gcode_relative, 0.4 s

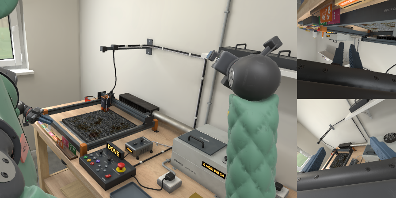R 671 -111 676, 59 80 -10, 72 -57 -40, 110. L 286 825 127, 79 -52 -33, 58 80 12, 15. Base. Camera 170 -541 790, 47 81 -35, 87 -48 8

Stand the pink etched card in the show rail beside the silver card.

T2 G91 G1 X24.0 Y-32.7 Z2.1 A2.6 B5.9 C-14.5 S14.5
